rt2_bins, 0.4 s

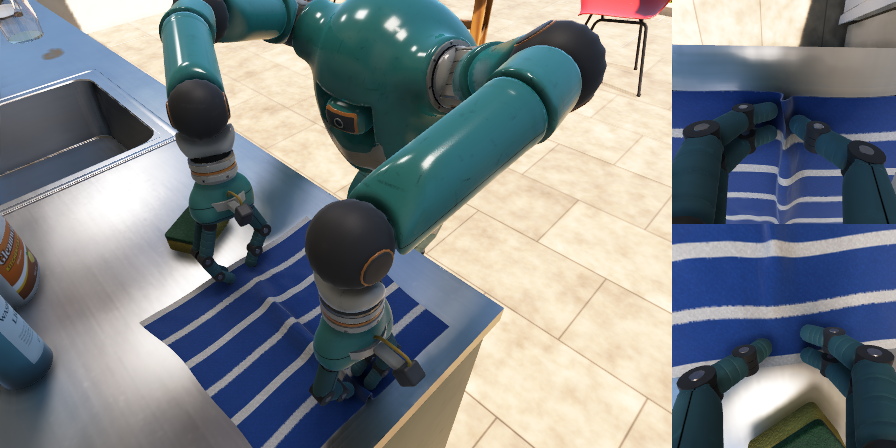R 550 187 18, 10 18 -98, 99 -6 10, 25, tips 0 -20 144, 12 23 146, -12 23 146. L 554 438 14, -1 0 -100, 100 -4 -1, 10, tips 0 14 142, 12 -14 144, -12 -13 144. Camera 719 614 497, -47 -55 -69, -73 68 -4

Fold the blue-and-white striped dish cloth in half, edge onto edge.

0 115 117 127 117 139 129 185 128 125 128 128 128 128 128 128 128 114 116 128 128 128 128 222 128 129 129 128 127 128 128 127 129
